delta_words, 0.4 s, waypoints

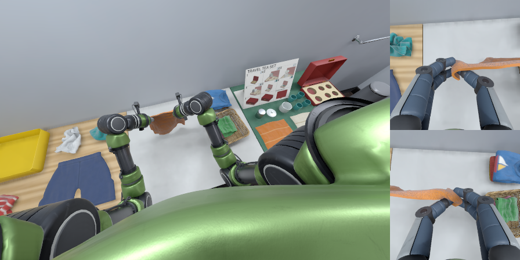R -75 614 410, -15 84 52, 92 -8 38, 0, tips 0 -5 145, 12 6 146, -12 7 147. L -261 613 356, -15 84 53, 98 8 16, 0, tips 0 6 146, 12 -7 148, -12 -5 147. Base. Camera 1682, 0 90 44, 100 0 0

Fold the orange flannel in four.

R right 2 open 1t500528482i500478488m500476488 L right 0 open 1t500470481i500526486m500522488 B500500500
